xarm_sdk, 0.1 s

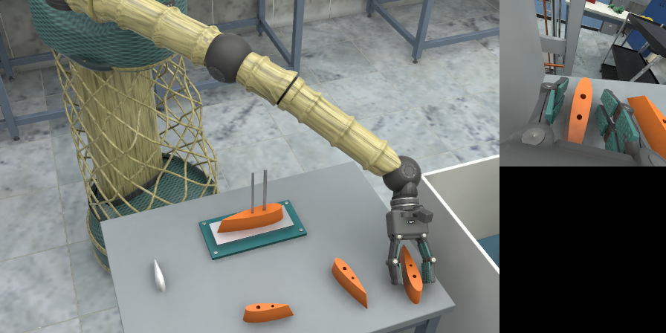R 1150 -164 33, 58 -57 -57, -70 -72 0, 59. Camera 1421 -1008 1104, -49 55 -68, 74 67 0
arm.set_servo_cartesian([1150.3, -163.6, 33.1, 179.6, -54.9, -44.0])
arm.set_gripper_position(445)

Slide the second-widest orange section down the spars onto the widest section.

arm.set_servo_cartesian([1150.9, -163.4, 33.1, 179.7, -55.2, -44.0])
